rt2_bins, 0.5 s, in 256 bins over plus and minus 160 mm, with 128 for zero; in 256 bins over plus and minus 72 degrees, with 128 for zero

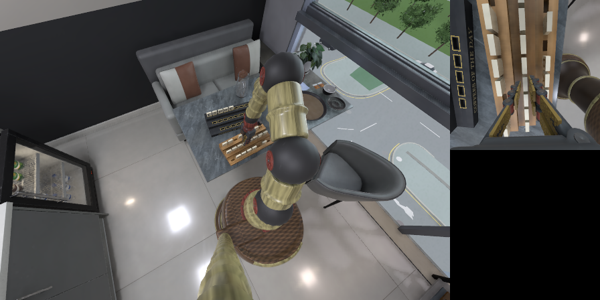R 484 -129 82, -1 0 -100, -98 -20 0, 19. Base. Camera 36 170 1017, 41 -14 -90, -31 -95 0

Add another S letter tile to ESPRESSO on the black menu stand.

0 128 127 115 128 128 128 239 128 128 128
